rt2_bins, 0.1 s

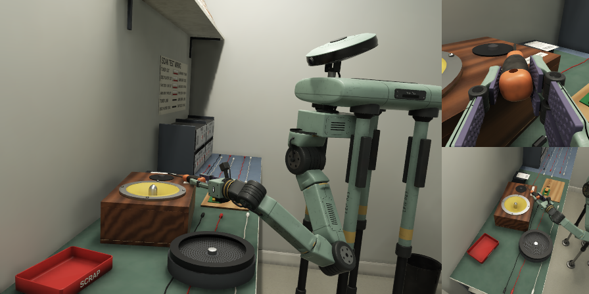R 616 -12 140, 50 -87 -5, -87 -50 0, 32. Base. Camera 865 1229 462, -25 -96 -15, -97 24 7

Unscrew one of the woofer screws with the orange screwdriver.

0 128 128 128 128 128 128 255 128 128 128
